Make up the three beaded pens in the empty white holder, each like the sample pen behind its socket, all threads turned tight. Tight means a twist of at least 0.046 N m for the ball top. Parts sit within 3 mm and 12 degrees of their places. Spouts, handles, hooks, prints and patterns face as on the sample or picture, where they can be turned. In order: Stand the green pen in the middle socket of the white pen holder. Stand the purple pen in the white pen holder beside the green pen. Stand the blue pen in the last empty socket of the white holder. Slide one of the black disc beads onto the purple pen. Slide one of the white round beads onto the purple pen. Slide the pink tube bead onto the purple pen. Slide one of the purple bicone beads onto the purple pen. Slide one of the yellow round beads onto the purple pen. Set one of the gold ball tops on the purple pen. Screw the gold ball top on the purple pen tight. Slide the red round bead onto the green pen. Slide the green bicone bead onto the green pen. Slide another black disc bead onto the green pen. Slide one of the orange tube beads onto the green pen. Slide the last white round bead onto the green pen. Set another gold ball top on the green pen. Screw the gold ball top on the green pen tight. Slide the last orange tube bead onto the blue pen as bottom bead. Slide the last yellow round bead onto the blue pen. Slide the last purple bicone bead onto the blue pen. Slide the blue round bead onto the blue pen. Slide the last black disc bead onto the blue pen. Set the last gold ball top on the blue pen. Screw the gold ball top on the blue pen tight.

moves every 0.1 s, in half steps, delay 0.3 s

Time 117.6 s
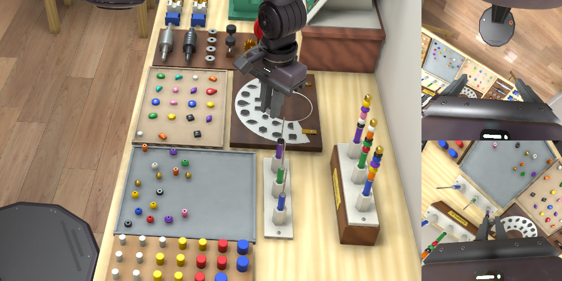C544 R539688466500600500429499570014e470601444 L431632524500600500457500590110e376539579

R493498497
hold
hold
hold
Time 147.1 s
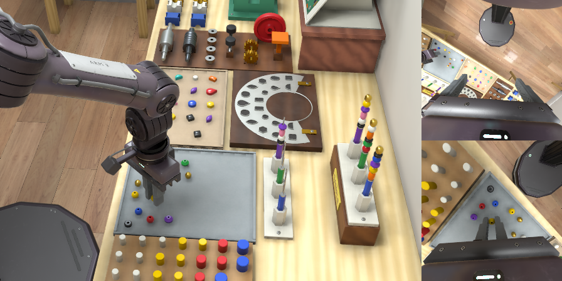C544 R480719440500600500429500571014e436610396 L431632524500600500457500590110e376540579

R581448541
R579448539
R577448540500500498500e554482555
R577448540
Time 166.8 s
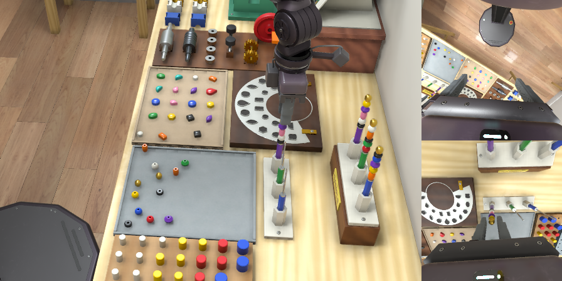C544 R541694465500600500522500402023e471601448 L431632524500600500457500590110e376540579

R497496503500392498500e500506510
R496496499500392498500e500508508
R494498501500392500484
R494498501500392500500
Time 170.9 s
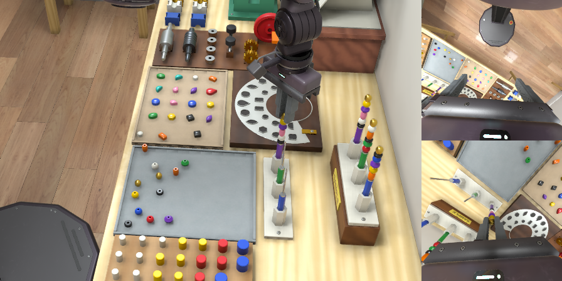C544 R542693466500600500463500593012e471607448 L431632524500600500457500590110e376540579

R494498501502608500500
R496498501500592500500
R494498501500514500500
R494496501500434500500e503488505
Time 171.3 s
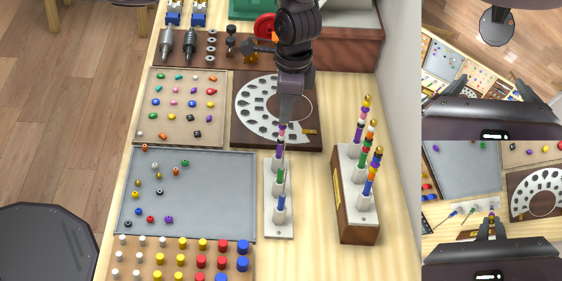C544 R542693466500600500534500594012e471607448 L431632524500600500457500590110e376539579

R494496499500400500500 Le503502497
R492494500500392500500
R494496501502392500500
R494500499500394500500
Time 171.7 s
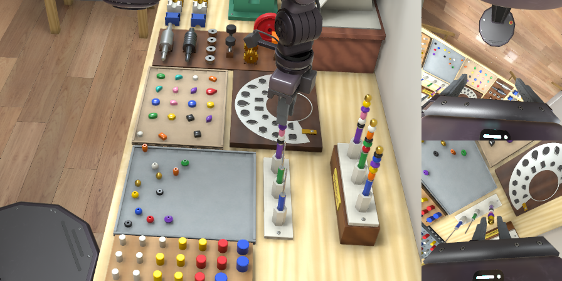C544 R542694466500600500516500599023e471605448 L431632524500600500457500590110e376540579

R496498501500394498500
R496498501500392498500e500500508
R496496501500392500500
R496498501500394500500e503510514
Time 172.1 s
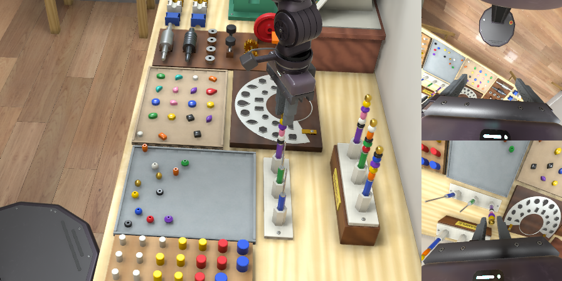C544 R542693466500600500447500585023e471601448 L431632524500600500457500590110e376539579

R496498501500394500500
R494498499500394500500e504508507
R494496501500392498500
R494498499500392498500e499504506
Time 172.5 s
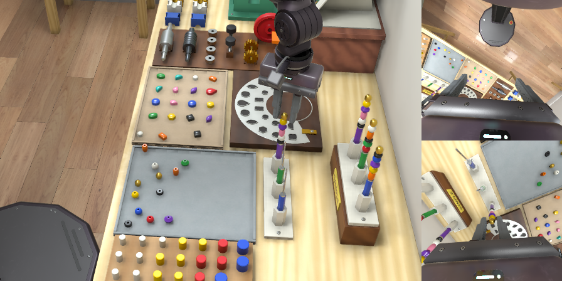C544 R542694466500600500402500518023e471601448 L431632524500600500457500590110e376539579

R496496499500392500500e505512511
R496498499498392500500
R496498501500392498500e500502510
R495498503500394500500e502508508 Le503502497
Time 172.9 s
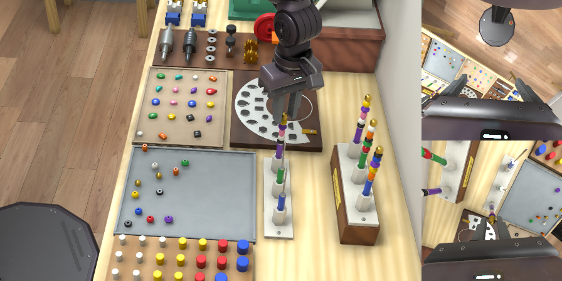C544 R542693466500600500420500440023e471602448 L431632524500600500457500590110e376540579

R494498499500394500500e500508510
R494498501500392500500e502508510
R496494501500392500500
R494498501500392500500e503508512
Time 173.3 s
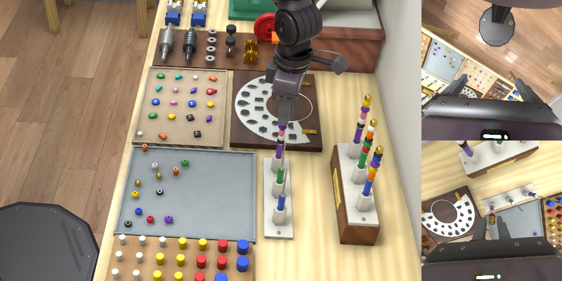C544 R542694466500600500501500400023e471602448 L431632524500600500457500590110e376540579

R496496501500392500500
R495500497500394500500e504508507
R496496501500394500500
R494498499500392500484e502500508
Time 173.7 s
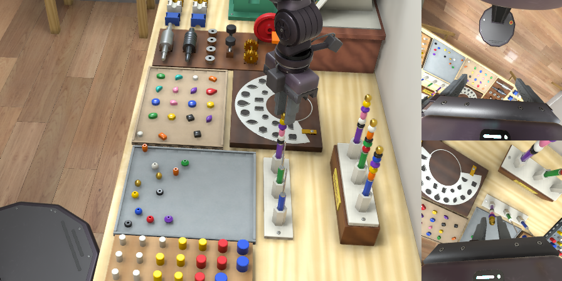C544 R542693466500600500567500426023e471601449 L431632524500600500457500590110e376539579

R495496503500392500500
R494498501500400500500
R494496501500440500500
R494498499500480500500
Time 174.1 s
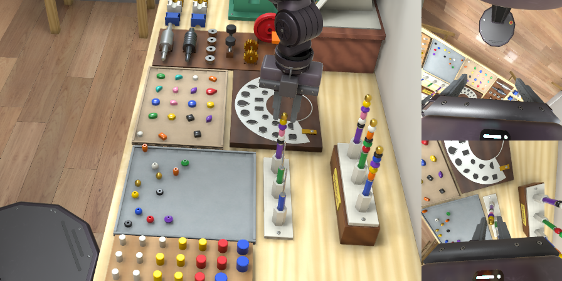C544 R542693466500600500600500500023e471600449 L431632524500600500457500590110e376540579

hold
hold
R496498501
hold
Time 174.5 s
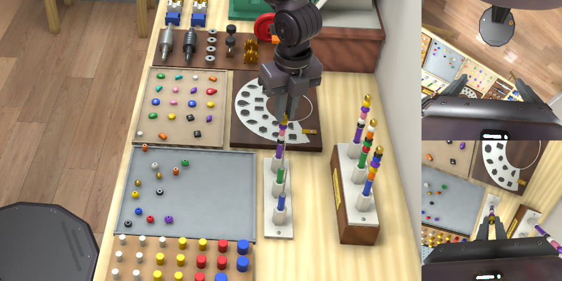C544 R542693466500600500593500537012e471598449 L431632524500600500457500590110e376540579

hold
R496498501500546498500
R496498501500592498500
R496498499500606500500
R496498499502606500500
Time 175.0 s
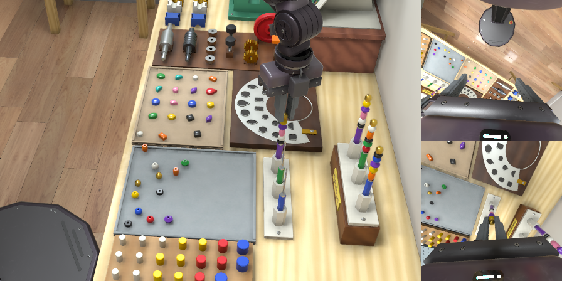C544 R542693466500600500597500522012e471599448 L431632524500600500457500590110e376540579

R496498501500606500500
R496498501500608500500
R494498501500608498500
R494498499500606498500
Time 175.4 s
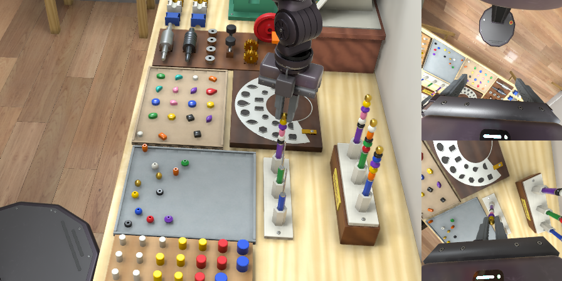C544 R542693466500600500577500436012e471603448 L431632524500600500457500590110e376540579

R494498501500606500500e504514516
R494498501500608500500e504508516
R494498501500608500500e503502512
R494498501500606500500
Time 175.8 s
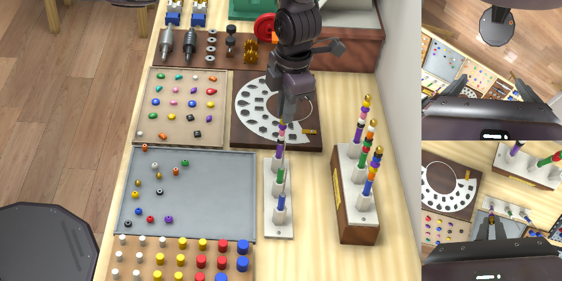C544 R542693466500600500515500401012e471606448 L431632524500600500457500590110e376539579

R494498501500606500500e503500512
R494498501500608500500
R494498501500608500500e504506509
R494498501500606500500 Le508496498
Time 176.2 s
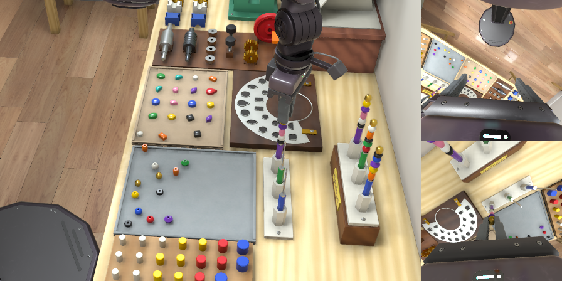C544 R542693466500600500437500422012e471606448 L431632524500600500457500590110e376540579

R494498501500606500500
R494500501502608500500e501504506
R494500499500608498500
R494498499500606500500e502500508
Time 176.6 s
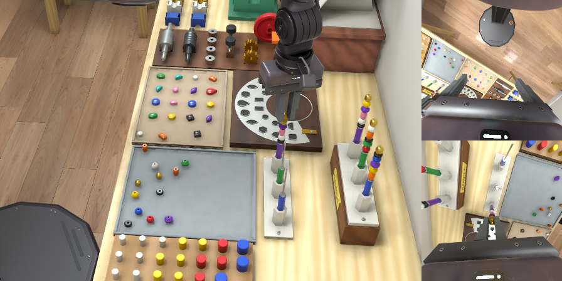C544 R542694466500600500400500504012e471607449 L431632524500600500457500590110e376539579

R494498499500606500500
R494498501500608500500e503504512
R494498501500608500500
R494498501500606500500e503502512
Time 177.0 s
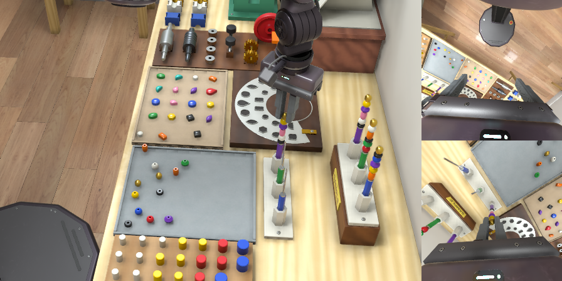C544 R542693466500600500428500569012e471607448 L431632524500600500457500590110e376540579

R494498501500606500500
R494498501500608500510e504502509
R494498501502608500500 Le505498497
R494498499500592500500
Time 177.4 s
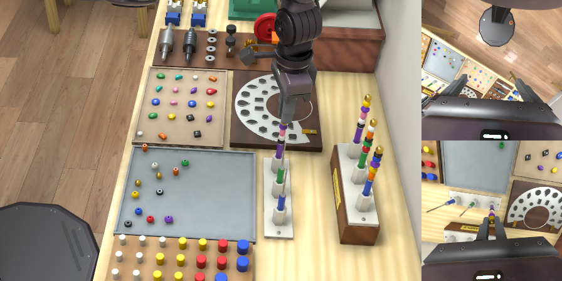C544 R542694466500600500513500599012e471607449 L431632524500600500457500590110e376540579

R494500499500516500500
R494500501500434500500
R496494501500398498500
R494494501500392498500
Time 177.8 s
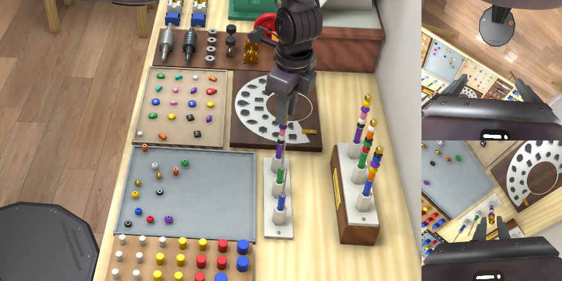C544 R542694466500600500552500585022e471607449 L431632524500600500457500590110e376539579

R492496500500392500500
R494498501500392500500
R496498501500392500500
R496498499500394500500
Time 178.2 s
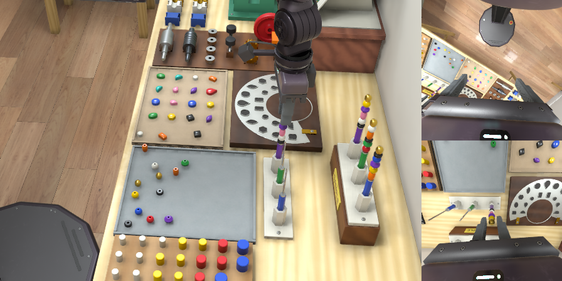C544 R542693466500600500465500594022e471603448 L431632524500600500457500590110e376539579

R494498501500394500500e502502510
R494498501500392500500
R496498499500392500500e505508511
R496496499500394498500
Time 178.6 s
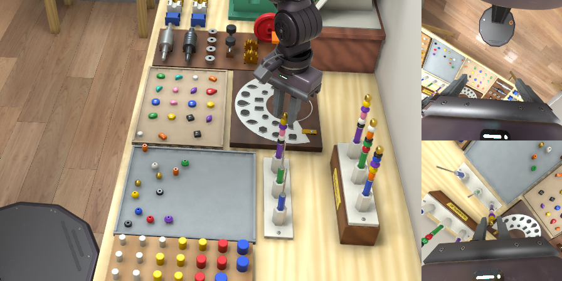C544 R542694466500600500407500538022e471601448 L431632524500600500457500590110e376539579

R496498499500394498500e501504506
R496496501500392500500e505510511
R494498501500392500500e501510512
R494498501500392500500e504508509
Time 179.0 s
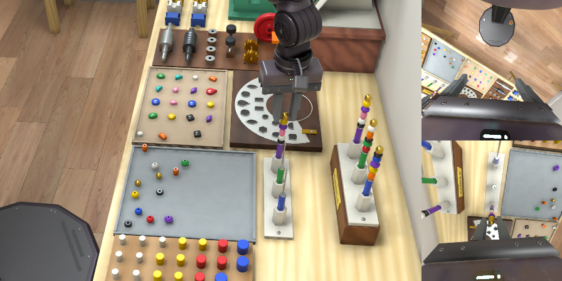C544 R542694466500600500410500457022e471601448 L431632524500600500457500590110e376539579

R496496501500392498500
R496498501500394498500e500504510
R494498499500394500500e502510510
R494498499500394500500e502508510
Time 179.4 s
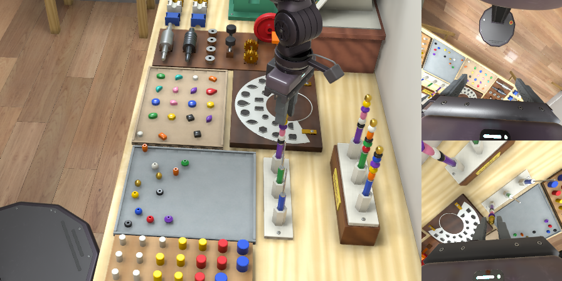C544 R542694466500600500471500404022e471601448 L431632524500600500457500590110e376539579

R496496501500392500500e505504511
R496498501500392500500e505508513
R497496503500392498500
R494498501500394498500e499504506
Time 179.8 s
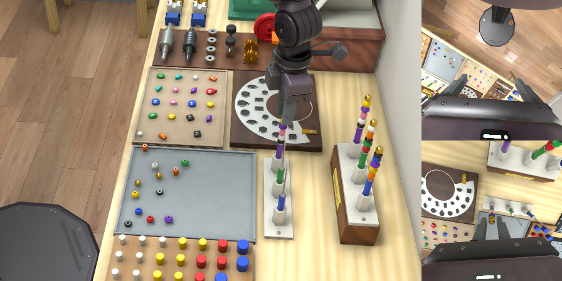C544 R542694466500600500541500409022e471601448 L431632524500600500457500590110e376540579

R494498499500394500500e504512507
R494498499498394500485
R496496501500392500500
R494498501500400500500
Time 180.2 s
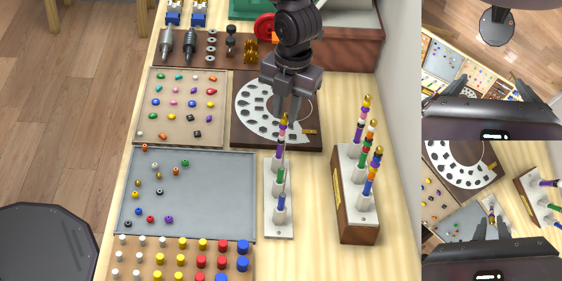C544 R542694466500600500595500469022e471601448 L431632524500600500457500590110e376540579

R494498501500438500500
hold
R496496499500498500500
hold
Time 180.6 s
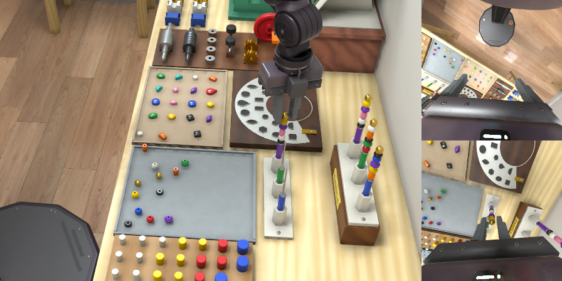C544 R542694466500600500594500535013e471598448 L431632524500600500457500590110e376540579

hold
hold
R496498501500546500500
R496498501500592500500
R494498501500606500500
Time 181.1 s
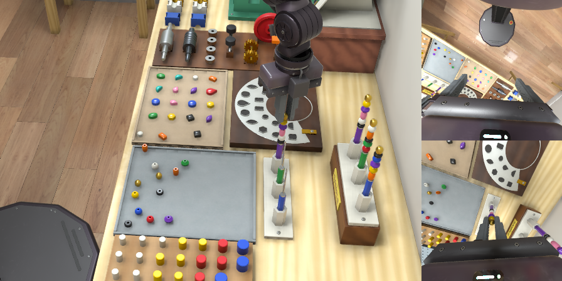C544 R542694466500600500593500536012e471598449 L431632524500600500457500590110e376540579

R494498501500608500500
R494498499500608500500
R494498501500606500500
R494496501500606500500
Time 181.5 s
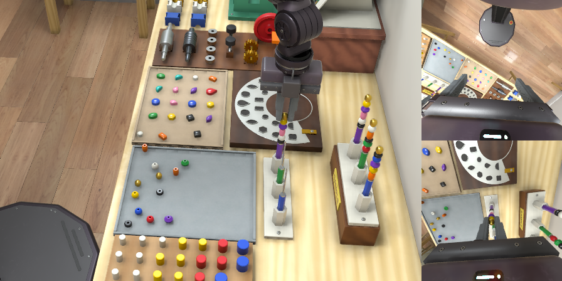C544 R542694466500600500596500472012e471602448 L431632524500600500457500590110e376540579

R494498501500608500500
R494498501500608500500e503512514
R494498501500606500500
R494496501500606500500e501506514
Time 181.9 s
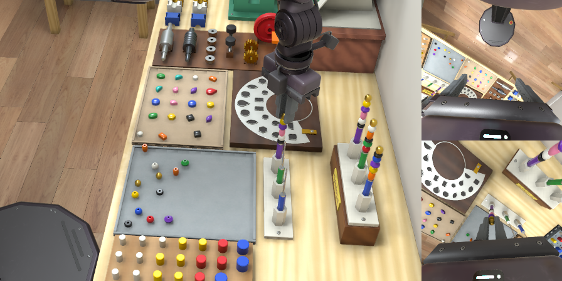C544 R542694466500600500534500406012e471606448 L431632524500600500457500590110e376540579

R494498501500608500500e503498512
R494496501500608500500
R494496501500606500500e504506509
R494498501500606500500 Le507496496
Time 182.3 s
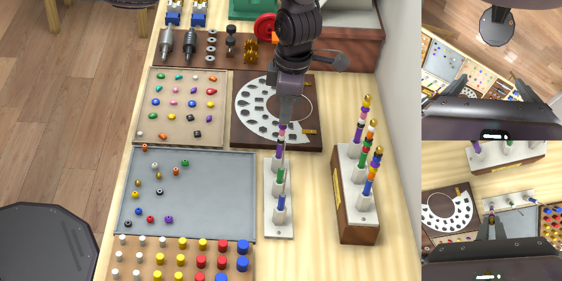C544 R542694465500600500464500407012e471606448 L431632524500600500457500590110e376540579

R494496501500608498500
R494498501500608498500e501502506
R494500499502608500500
R494496499502606500500e504504507
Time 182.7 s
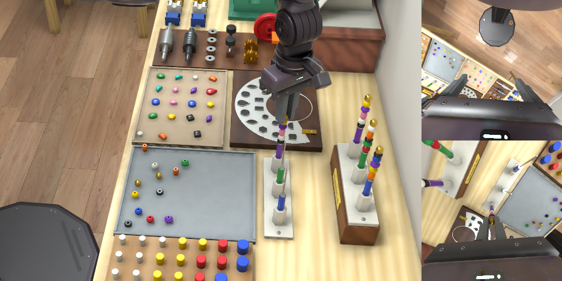C544 R542693466500600500407500463012e471606449 L431632524500600500457500590110e376539579

R494498499500608500500e503502514
R494498501500608500500
R492498502500608500500e502502508
R494496501500608500500e503496512
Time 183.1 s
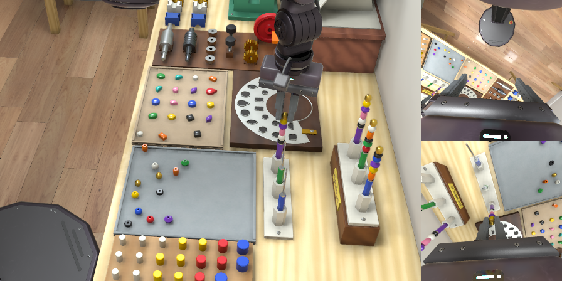C544 R542693466500600500410500544012e471606448 L431632524500600500457500590110e376539579

R494496501500606500500
R494496501500606500500e505508511
R492498502502608500500e502500508 Le507498496
R494496501502608500500e500504510
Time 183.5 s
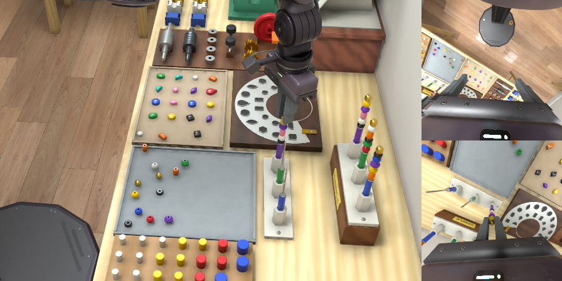C544 R542694466500600500472501596012e471607448 L431632524500600500457500590110e376540579

R494498499500600500500
R494500501500562500500
hold
hold
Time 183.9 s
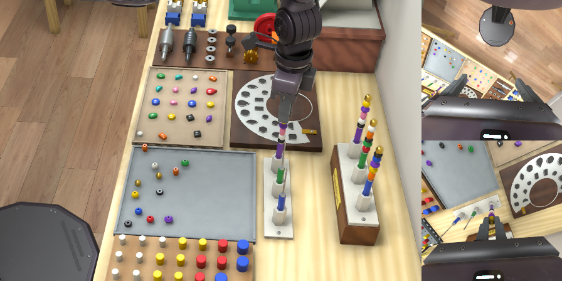C544 R542694466500600500551500586012e471607448 L431632524500600500457500590110e376540579

hold
hold
R494498501500502500511
hold
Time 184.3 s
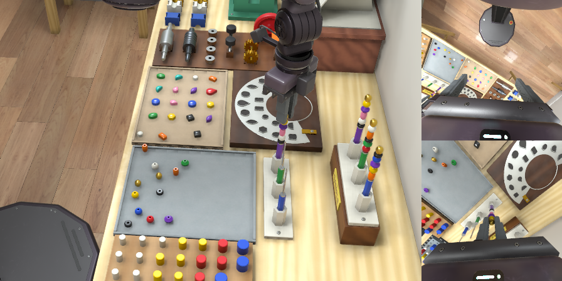C544 R542694466500600500565500576012e471608449 L431632524500600500457500590110e376540579

hold
hold
R494498499500474498500
R494496499500432498500
R494496499500404500500
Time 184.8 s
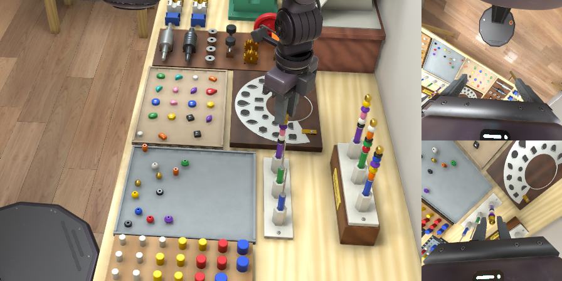C544 R542694466500600500566500575023e471608449 L431632524500600500457500590110e376540579

R494498501500396500500
R494498501500394500500
R494496501500394500500e499482513
R494498501500394500500
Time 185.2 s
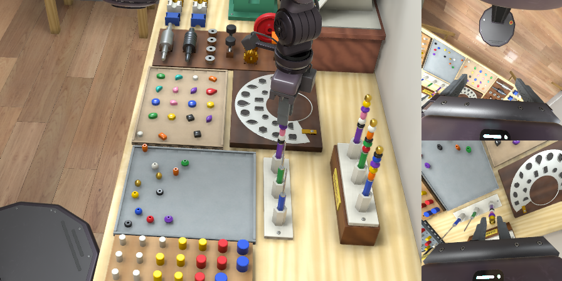C544 R542694466500600500517500599023e471606448 L431632524500600500457500590110e376540579

R494496501500394500500
R494498499500394500500e502504510
R496498499500394500500
R496498499500396500484e504504509
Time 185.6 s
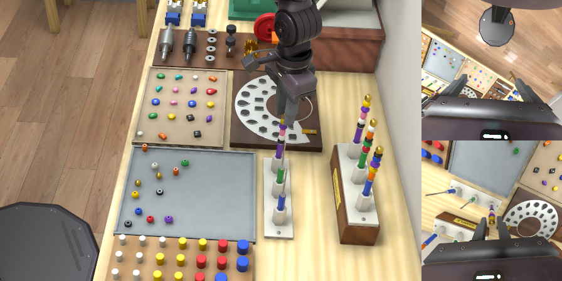C544 R542694466500600500440500580023e471601448 L431632524500600500457500590110e376539579

R497496503500396498500
R494498501500418498500e500506508
R494496501500462500500 Le503502497
R494500499500492500500
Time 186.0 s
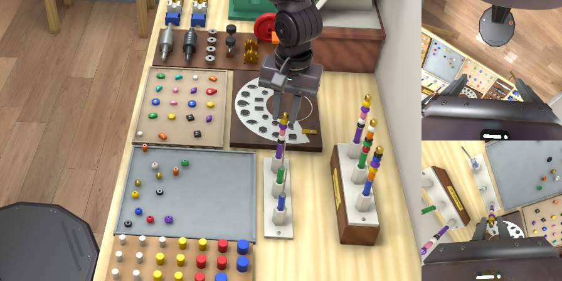C544 R542694466500600500401500511023e471601448 L431632524500600500457500590110e376540579

hold
R496498499
hold
hold
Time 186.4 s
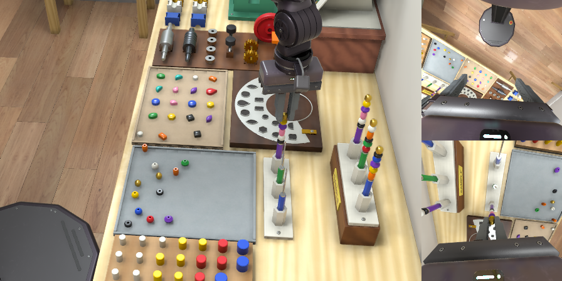C544 R542694466500600500401500484012e471602447 L431632524500600500457500590110e376540579

hold
R494498501500544500500e501506512
R494498501500590500500
R494498501500604500500
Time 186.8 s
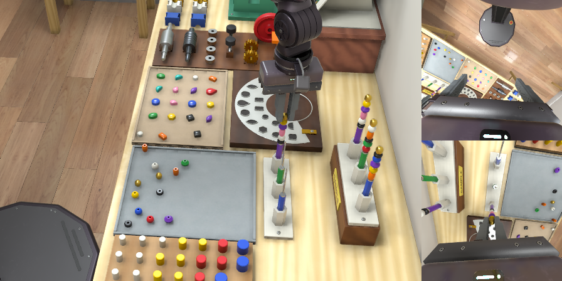C544 R542694466500600500401500484012e471602447 L431632524500600500457500590110e376540579

R494498501500606500500
R494498501500606500500
R494498501500606500500e501510514
R494498501500606500500
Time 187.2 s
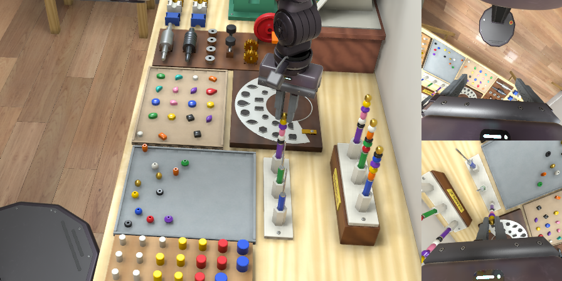C544 R542694466501600500417501555012e471605447 L431632524500600500457500590110e376540579

R494498501500606500500e502508516
R494498501502606500500e504502509
R494498501502606500500
R494498499500606500500
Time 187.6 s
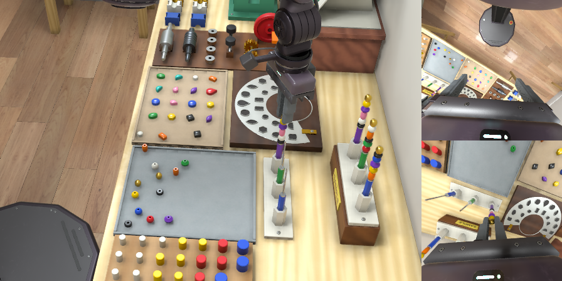C544 R542694466500600499483501599012e471607448 L431632524500600500457500590110e376540579

R494498501500598500500e501512514
R494498501500562500500
R494498501500522500500
hold
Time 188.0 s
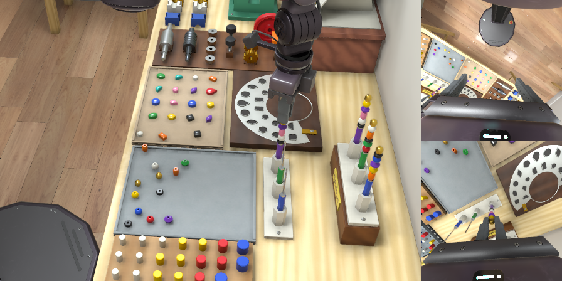C544 R542694466500600500562500578013e471608448 L431632524500600500457500590110e376539579

hold
hold
R494498499500484498500
R494498499500470500513
R496498499500478500500
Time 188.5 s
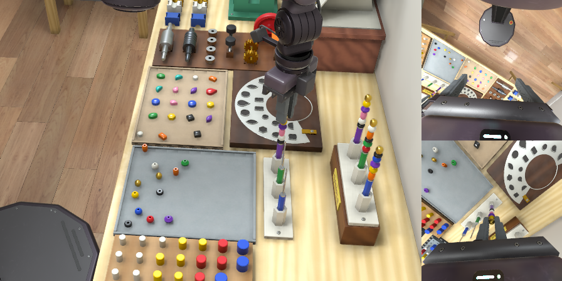C544 R542694466500600500564500577012e471608449 L431632524500600500457500590110e376540579

hold
hold
hold
hold
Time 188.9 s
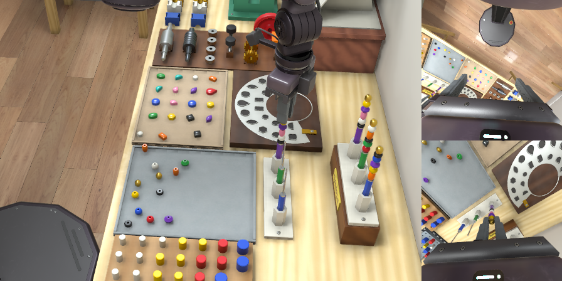C544 R542694466500600500553500585019e471608448 L431632524500600500457500590110e376540579

R492494502
R492478502
R489468498500498500500
R463482484500490500500
